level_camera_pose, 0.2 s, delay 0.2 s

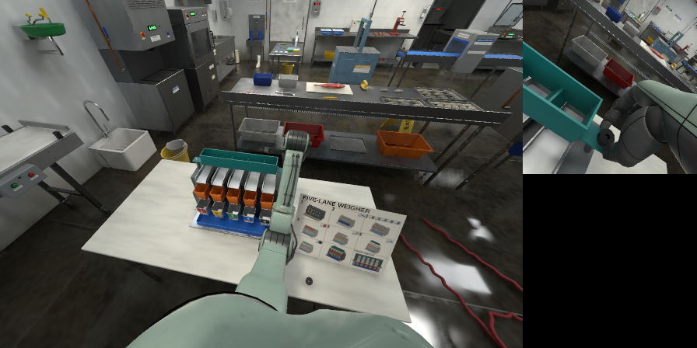R 119 563 606, 0 100 0, 19 0 98, 8, tips 9 36 149, 30 73 150, 9 54 84, -13 51 75. Base. Head -33 45. Camera 881, 0 71 71, 100 0 0
R530641402500600500519500598008t500500500i500500500m500500500r500500500 B500500500 E500500

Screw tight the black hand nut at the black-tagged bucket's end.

R530641401500600500519500598000t515512496i493488495m500500499 E499500
